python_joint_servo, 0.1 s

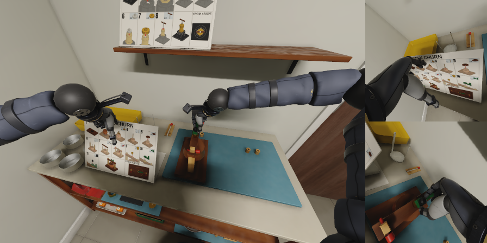R joints 122 41 -124 111 75 -51 68, 555 -146 257, -4 2 -100, 99 16 -4, 16, tips 15 25 124, 15 69 125, 7 43 71, -10 40 63, -21 39 57. L joints 98 51 -83 119 64 -94 81, 521 200 316, 0 0 -100, -96 -26 0, 96, tips 15 13 123, 24 -106 124, 6 -106 125, -10 -40 66, -21 -39 59. Torso joints 705. Base. Camera 135 -13 648, 77 -12 -63, -15 -99 0
right.servo_j([2.121, 0.712, -2.171, 1.940, 1.305, -0.893, 1.195])
right.gripper.move(0.016)
right.move_thumb(0.015, 0.025, 0.124)
right.move_index(0.015, 0.069, 0.125)
right.move_middle(0.007, 0.043, 0.071)
right.move_ring(-0.010, 0.040, 0.063)
right.move_little(-0.021, 0.039, 0.057)
left.servo_j([1.717, 0.885, -1.454, 2.081, 1.123, -1.639, 1.411])
left.gripper.move(0.096)
left.move_thumb(0.015, 0.013, 0.123)
left.move_index(0.024, -0.106, 0.124)
left.move_middle(0.006, -0.106, 0.125)
left.move_ring(-0.010, -0.040, 0.066)
left.move_little(-0.021, -0.039, 0.059)
torso.move(0.705)
base.move(0.000, 0.000, 0.000)

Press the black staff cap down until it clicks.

right.move_index(0.015, 0.068, 0.125)
right.move_middle(0.006, 0.043, 0.074)
right.move_ring(-0.010, 0.040, 0.066)
right.move_little(-0.021, 0.039, 0.060)
left.move_index(0.024, -0.105, 0.124)
left.move_ring(-0.010, -0.040, 0.067)
